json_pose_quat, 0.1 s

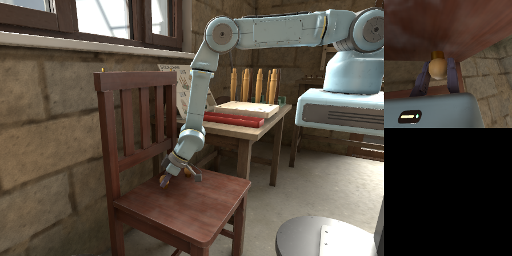R 568 292 500, 42 28 -86, -55 83 0, 32. Camera 115 872 892, 49 -83 -25, -86 -51 1
{"arm": {"position": [0.568, 0.292, 0.500], "rotation": [0.251, -0.279, 0.924, 0.074], "gripper": 0.032}}

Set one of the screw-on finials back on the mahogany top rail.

{"arm": {"position": [0.569, 0.297, 0.548], "rotation": [0.250, -0.287, 0.922, 0.076], "gripper": 0.000}}
